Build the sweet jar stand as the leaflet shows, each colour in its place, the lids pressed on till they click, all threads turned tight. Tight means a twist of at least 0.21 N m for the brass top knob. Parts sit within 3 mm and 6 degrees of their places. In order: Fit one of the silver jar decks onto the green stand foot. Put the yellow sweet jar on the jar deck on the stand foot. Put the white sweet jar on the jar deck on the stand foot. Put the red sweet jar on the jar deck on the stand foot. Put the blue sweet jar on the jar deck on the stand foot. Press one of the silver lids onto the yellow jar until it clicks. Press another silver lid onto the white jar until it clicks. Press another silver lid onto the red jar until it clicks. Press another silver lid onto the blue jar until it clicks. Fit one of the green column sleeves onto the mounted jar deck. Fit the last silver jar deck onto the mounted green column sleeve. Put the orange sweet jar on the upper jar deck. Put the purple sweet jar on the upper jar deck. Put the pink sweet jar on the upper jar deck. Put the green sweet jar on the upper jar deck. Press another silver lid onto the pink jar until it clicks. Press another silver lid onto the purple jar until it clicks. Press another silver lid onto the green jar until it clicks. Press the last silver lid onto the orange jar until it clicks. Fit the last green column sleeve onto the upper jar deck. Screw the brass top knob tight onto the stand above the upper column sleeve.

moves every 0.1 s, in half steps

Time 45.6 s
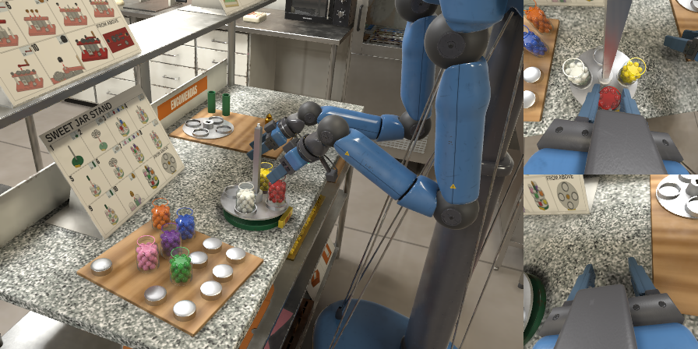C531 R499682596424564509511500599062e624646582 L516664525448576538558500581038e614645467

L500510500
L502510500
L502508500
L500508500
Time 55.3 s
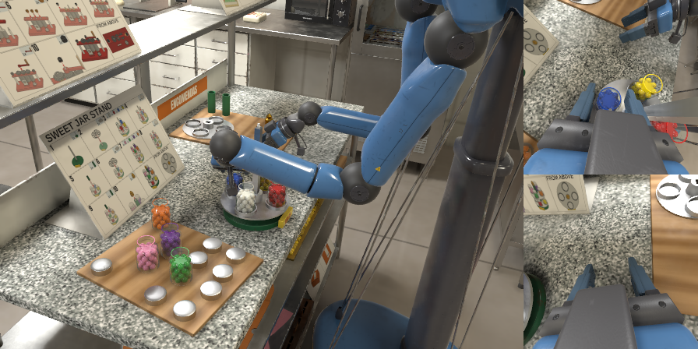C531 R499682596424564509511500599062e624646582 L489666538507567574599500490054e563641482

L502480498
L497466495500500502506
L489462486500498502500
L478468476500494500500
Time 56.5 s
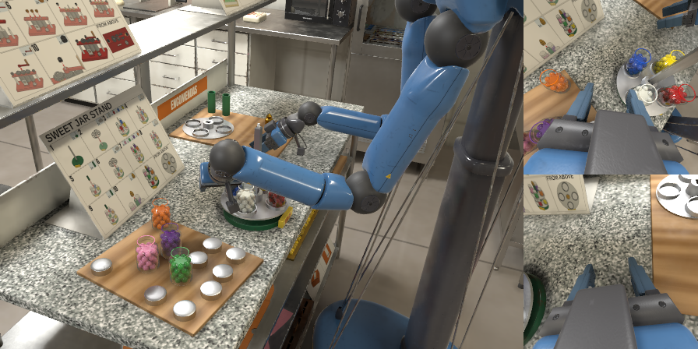C531 R499682595424564509511500599062e624646582 L479663504483572568597500524060e566642473

L533548419493472497500
L537550420494474499500
L536548424496476499500
L534544433495478497500
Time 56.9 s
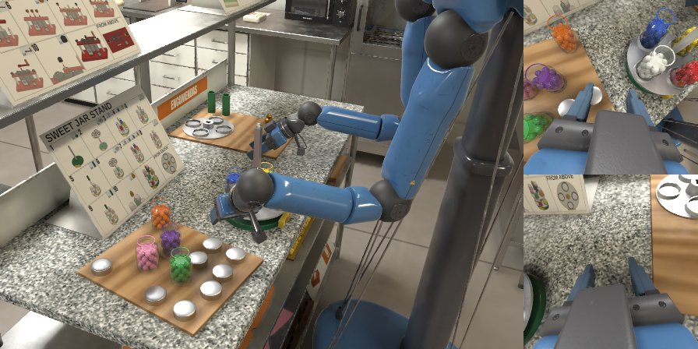C531 R499682596424564509511500599062e624646582 L486672489472574561591500541060e580646472

L527542447495482497500
L518540463498486498500
L510534479498492498500
L504526491
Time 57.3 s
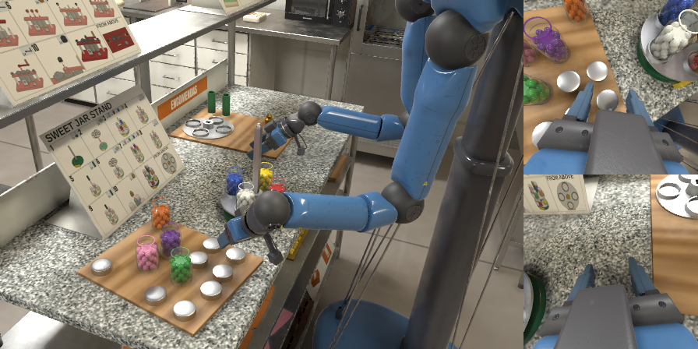C531 R499682595424564509511500599062e624646582 L491682478466576555585500552060e586647473

L502512498
hold
L500500500
hold
L500502500
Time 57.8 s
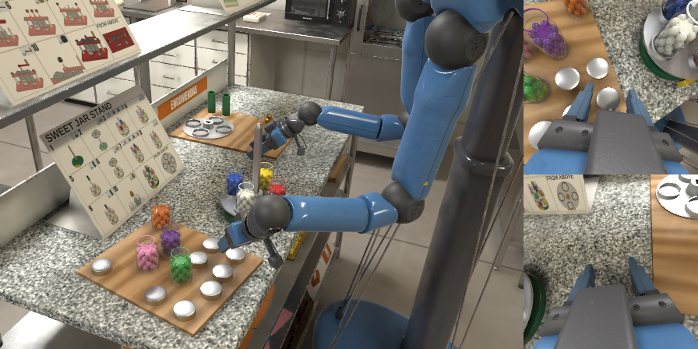C531 R499682596424564509511500599062e624646582 L492684477466577555585500552060e586647473

L500514500
L500528500
L500530500
L502526500500498500500
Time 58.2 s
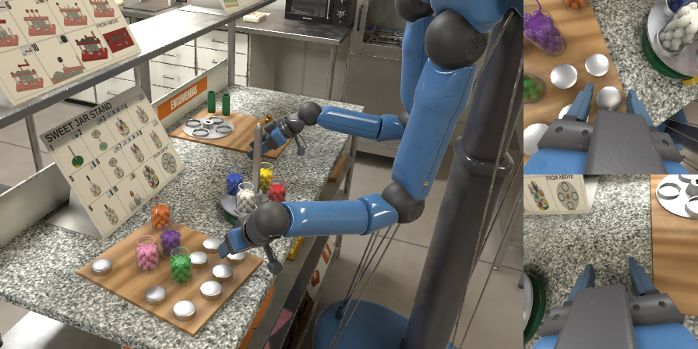C531 R499682596424564509511500599062e624646582 L492688477467577555585500552060e586647473

L502514500
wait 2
L500500500500500500460
L500500500500500500460
L500498498500500500460
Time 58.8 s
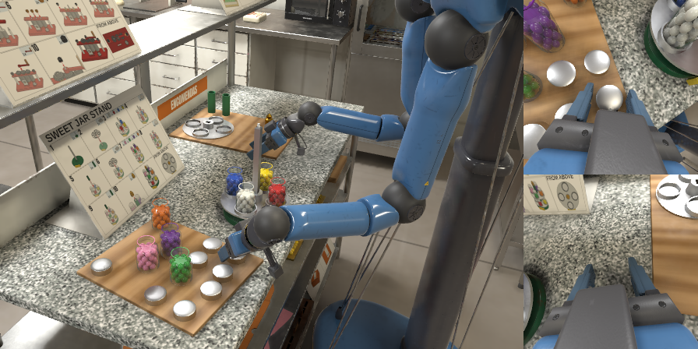C531 R499682596424564509511500599062e624646582 L492691477466577555585500553060e587647473

hold
L500500500
L500500502500500500460
L500500502500500500490
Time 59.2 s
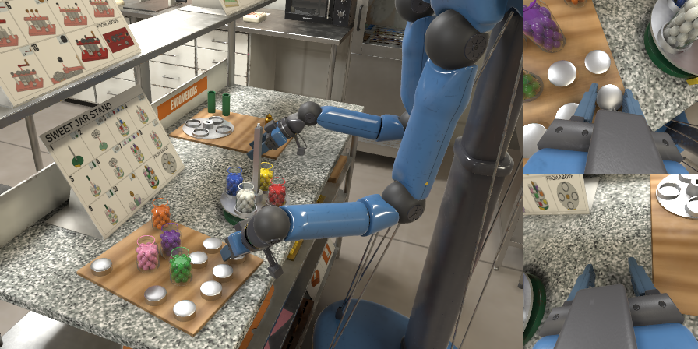C531 R499682595424564509511500599062e624646582 L492691477466577555585500553047e587647473

L500500500500500500490
L500490500500500500490
L500472500
L504452509500498500500
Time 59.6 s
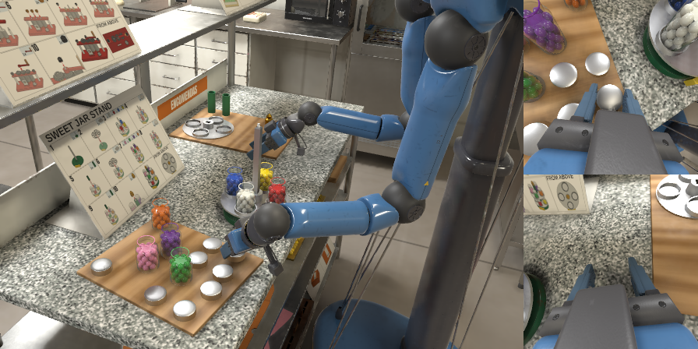C531 R499682596424564509511500599062e624646582 L492689477466577555585500553047e587647473

L512440524500496500500
L520436543500492500500
L528438561502486500500
L537440574502484500500
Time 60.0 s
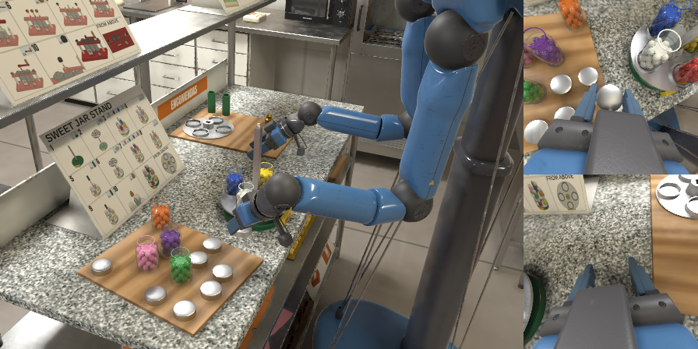C531 R499682595424564509511500599062e624646582 L496675486462577552581500559047e593647476

L542442575500482502500
L546442574502482502500
L546446574502484500500
L544452576502484500500
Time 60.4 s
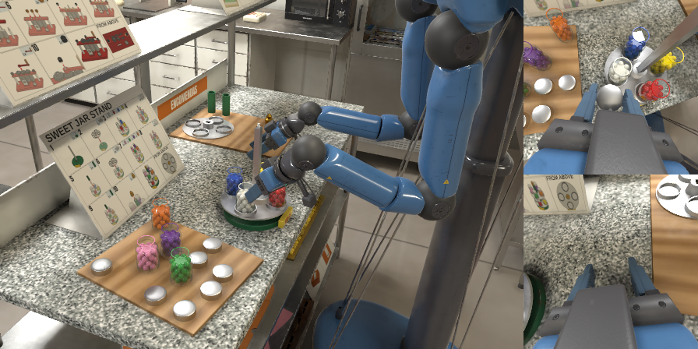C531 R499682596424564509511500599062e624646582 L505662503455577546572500570047e606647477

L545460580502482500500
L544472586502482500500
L543484591502484500500
L535494589502486500500
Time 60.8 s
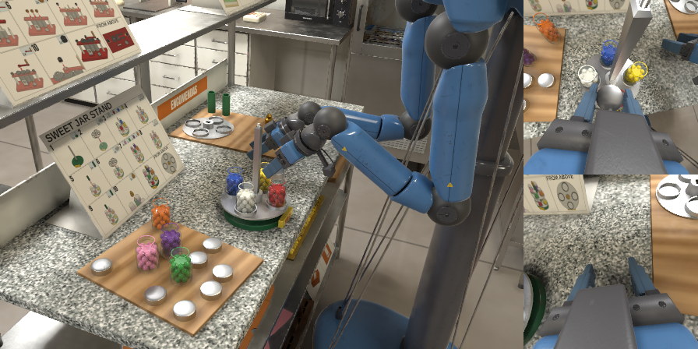C531 R499682596424564509511500599062e624646582 L515655522449577539561500579047e611646470

L520500586500486500500
L499502578500488500500
L478500567502488500500
L463502552502488498500
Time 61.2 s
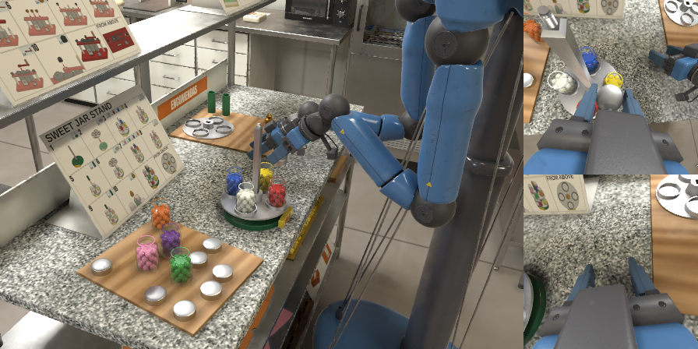C531 R499682595424564509511500599062e624646582 L517655537445576534554501584047e601647471

L456506539500490500500
L463512525500492500500
L480518513
L493516504
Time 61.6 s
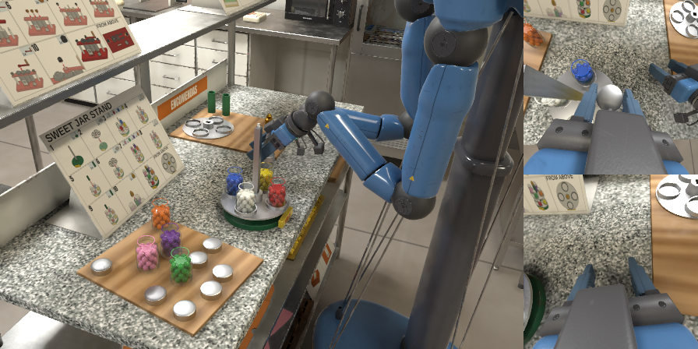C531 R499682596424564509511500599062e624646582 L508657545444577531548500588047e594647478

L498508498
hold
hold
hold
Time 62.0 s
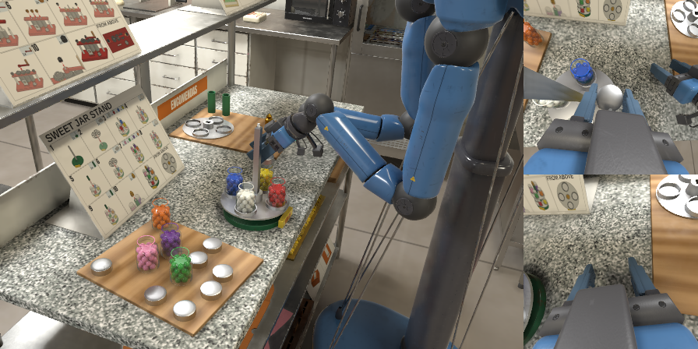C531 R499682596424564509511500599062e624646582 L508659545443577531548500588047e594647477

L500508502
L500518502500498500500
L502522500
L502520500
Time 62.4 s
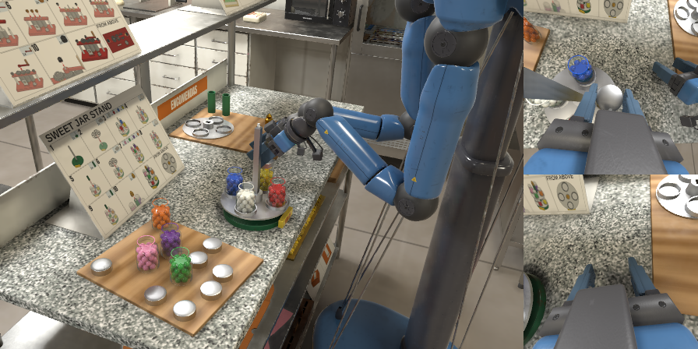C531 R499682596424564509511500599062e624646582 L508663545443577530547500588047e595647477

L500520500
L500522500
L500524500
L500520500
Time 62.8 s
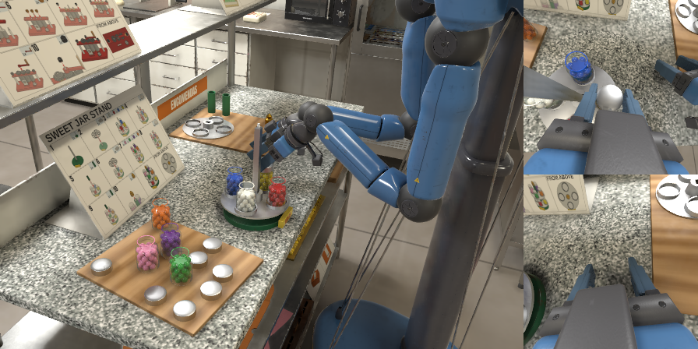C531 R500682596424564509511500599062e624646582 L508666546442576531547500588047e597647475

L500518498
hold
hold
L499508496
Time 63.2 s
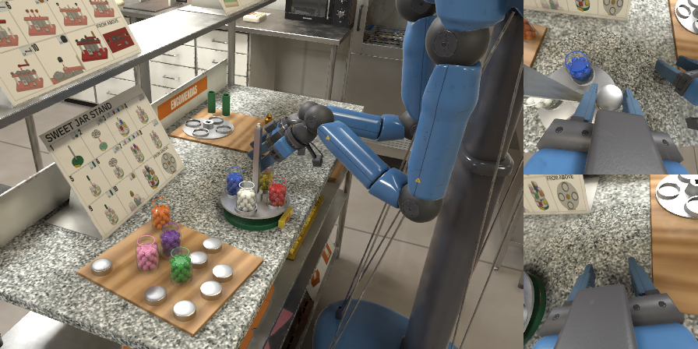C531 R500682596424564509511500599062e624646582 L508666546442575531547500588047e597647475

L499500496497500497514
L498498498
L500500498500500498500
hold
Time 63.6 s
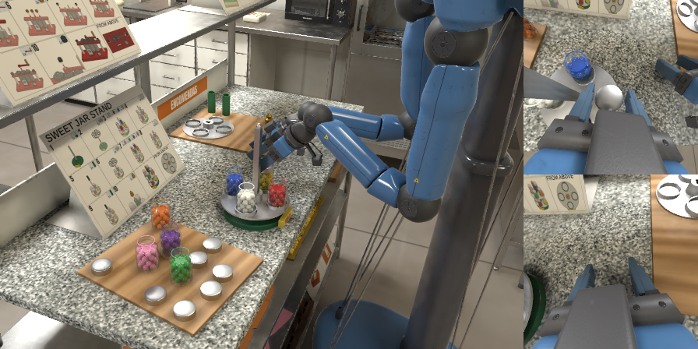C531 R499682595424564509511500599062e624646582 L508666545443576531547500588061e597647476

L500498500
hold
L500496500
L500482500
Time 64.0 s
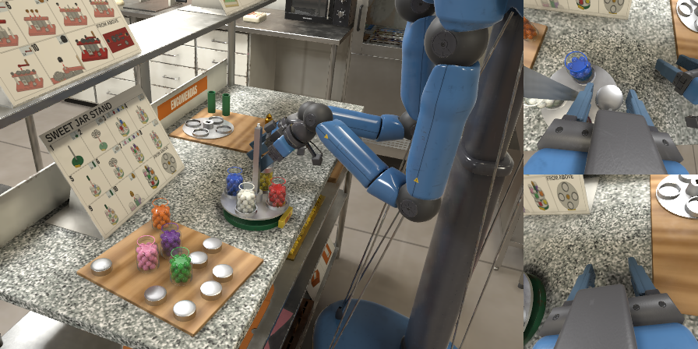C531 R499682596424564509511500599062e624646582 L508665545443577530547500588061e596647476

L504466499
L515460494
L526462490500502500500
L536476479
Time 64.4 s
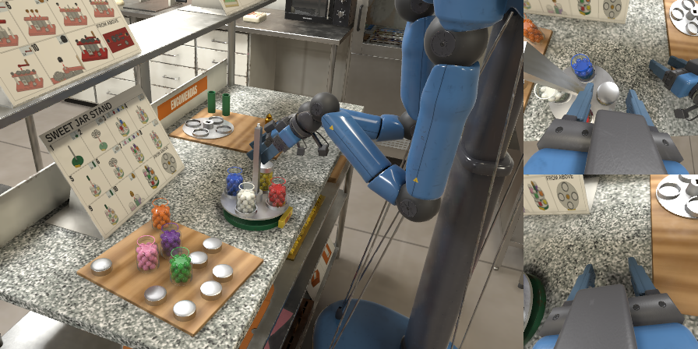C531 R499682596424564509511500599062e624646582 L511658544443577531548500588061e596647476

L539490466500502500500
L528498453
L509500439
L489500425
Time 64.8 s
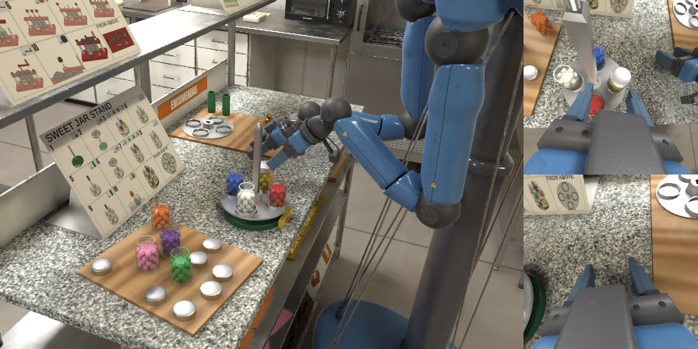C531 R499682595424564509511500599062e624646582 L516657532444577531549500587061e605647469

L472500414498498498500
L463500410498496498500
L457500409500496500500
L453504410500496500500
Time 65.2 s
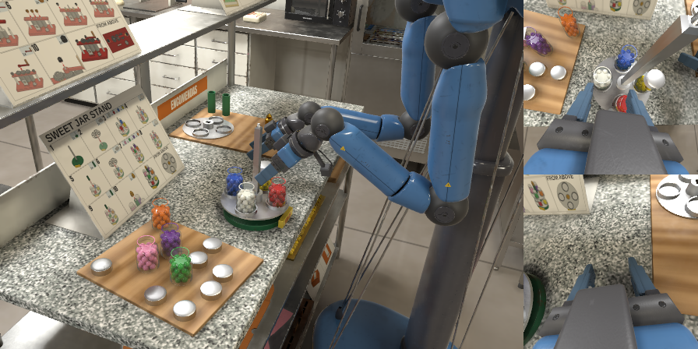C531 R499682596424564509511500599062e624646582 L508657512444577530547499588061e610646471

L451508411498494500500
L451514411
L451520413498496500500
L451522413498494500500
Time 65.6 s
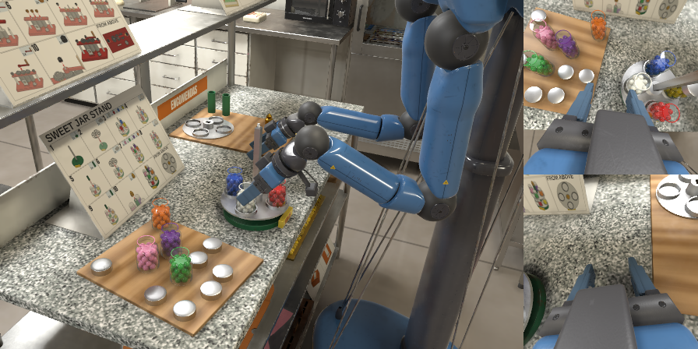C531 R499682596424564509511500599062e624646582 L497660492443577528544500590061e605647476

L453526412
L455528412500496500500
L458528413500494500500
L458528413
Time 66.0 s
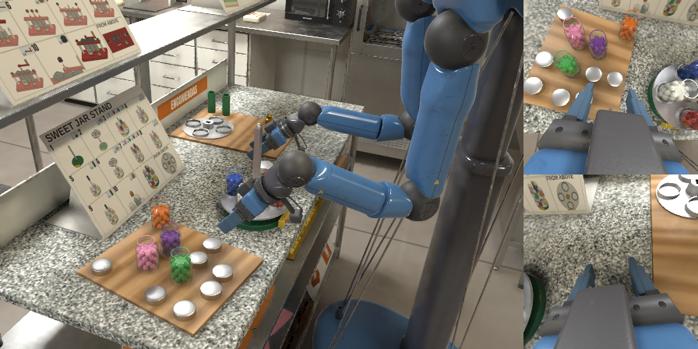C531 R499682596424564509511500599062e624646582 L488667472442577527541499591061e596647477

L457528411498496500500
L457526411498494500500
L459524411
L457524411500496500500
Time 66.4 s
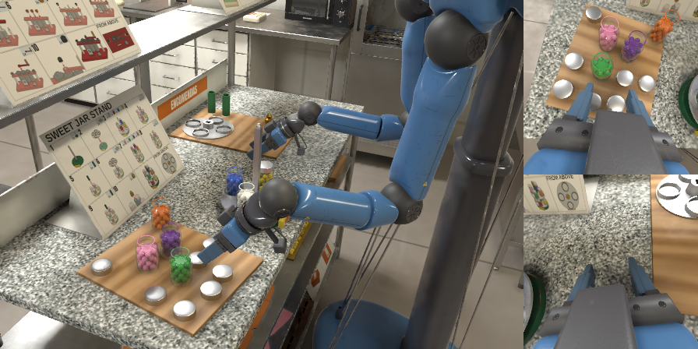C531 R499682596424564509511500599062e624646582 L478672452441577525539500592061e585647472

L455524412500494500500
L458524417
L463526426498496500500
L468528442498496502500
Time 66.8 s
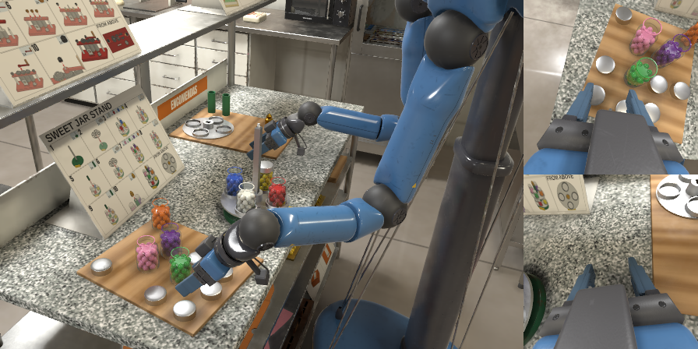C531 R499682595424564509511500599062e624646582 L469678435440577524536500593061e573644463

L476530456
L486526474500498500500
L493520489
L499512496
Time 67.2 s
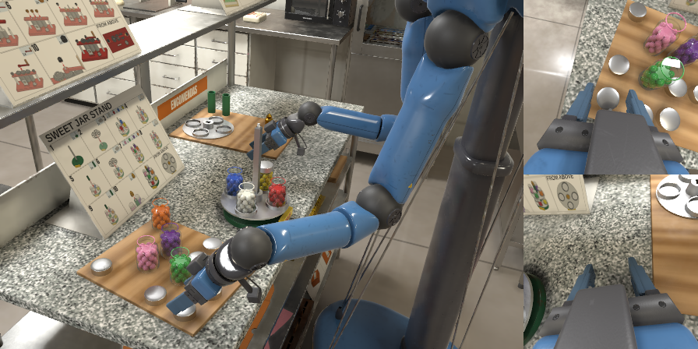C531 R499682595424564509511500599062e624646582 L466684430440576523536500593061e569642459

hold
hold
hold
L498514500
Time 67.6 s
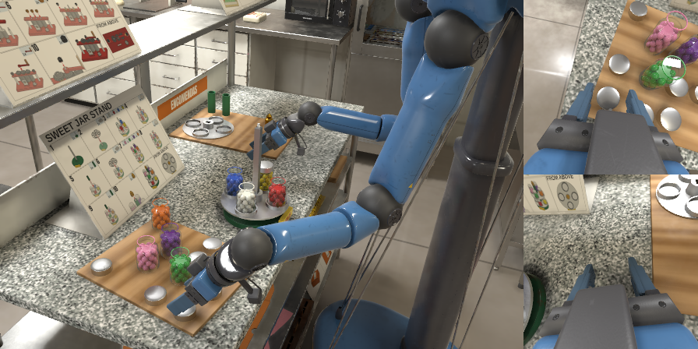C531 R499682596424564509511500599062e624646582 L466684430440576523536500593061e569642460

L498528500
L498530500
L500526500
L500514500
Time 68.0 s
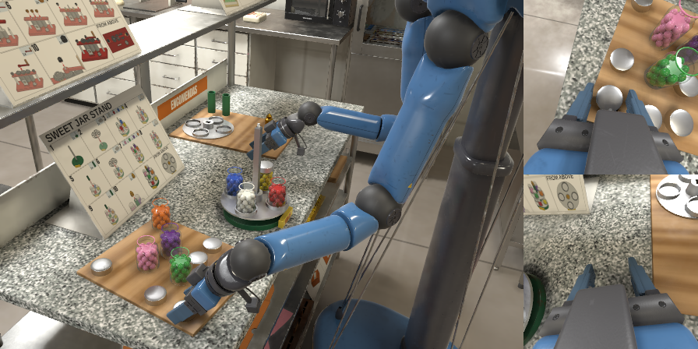C531 R499682595424564509511500599062e624646582 L466691430440576523536500593061e569642459

hold
hold
L500500500498500500460
L500500500500500500460
L500500500500500500460
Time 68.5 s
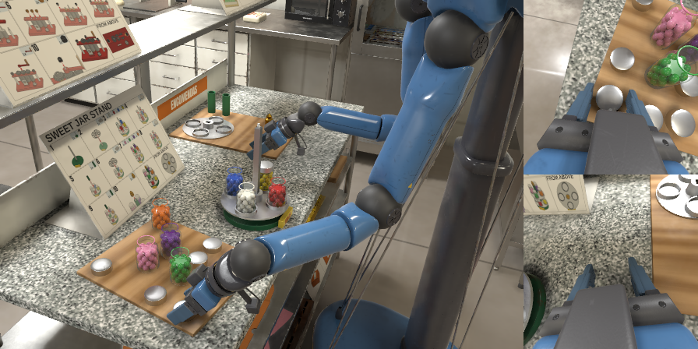C531 R499682596424564509511500599062e624646582 L466691430440576523536500593061e569642459

hold
L502500500500500500460
L502498500500500500490
L500496500500500500490
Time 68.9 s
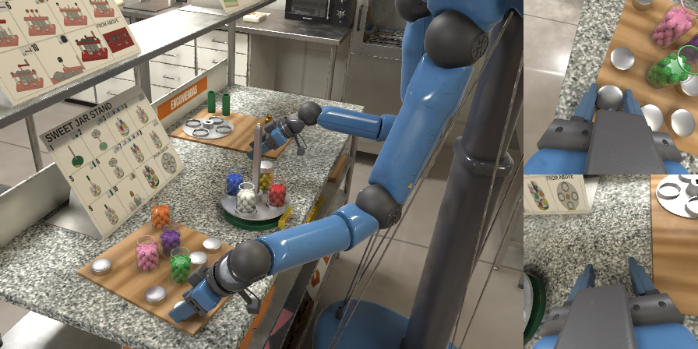C531 R499682595424564509511500599062e624646582 L466691430440576523536500593047e569642460

L500482502500500500490
L501466504
L509456514
L518450527
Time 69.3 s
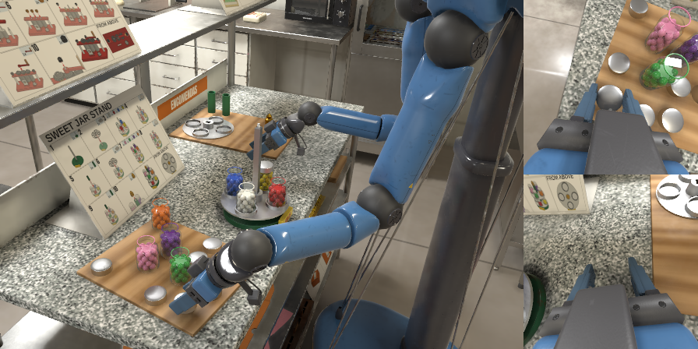C531 R499682595424564509511500599062e624646582 L467684431440577523535500594047e570642461

L529452547
L537458565
L540462577
L538466584
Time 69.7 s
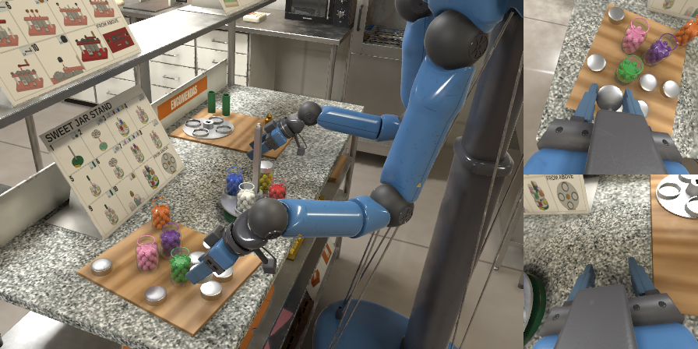C531 R499682596424564509511500599062e624646582 L474675444440577522535501594047e579646468

L534468587
L530468587
L527468590
L525470591
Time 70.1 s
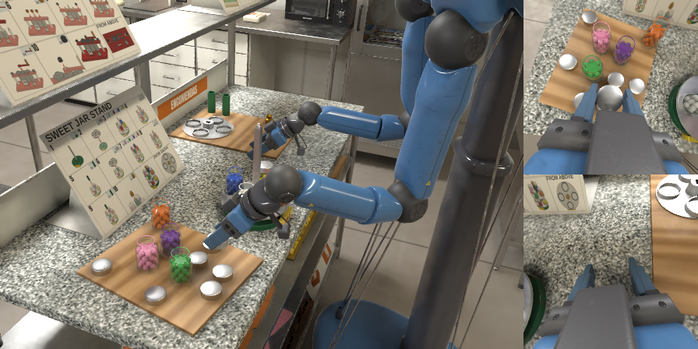C531 R499682596424564509511500599062e624646582 L481667464440577522535501594047e589647474

L525472591
L525474591
L523474593
L523474593
